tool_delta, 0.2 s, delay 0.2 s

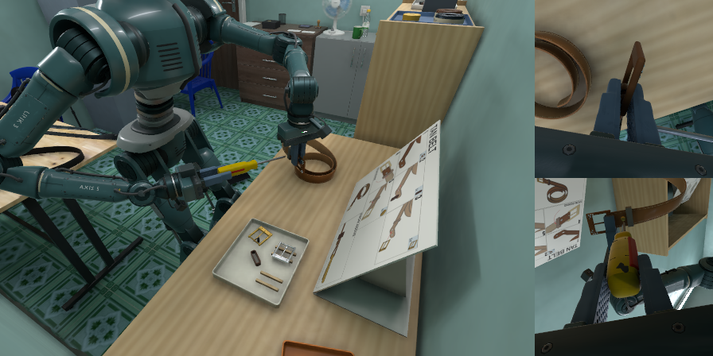R -118 442 573, 90 1 43, -43 9 90, 28. L 84 446 636, 0 100 2, -91 1 -42, 8. Base. Camera 568, 0 63 78, 100 1 0

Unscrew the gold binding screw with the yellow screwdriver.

R501500500501500545474 L500500500500500500492
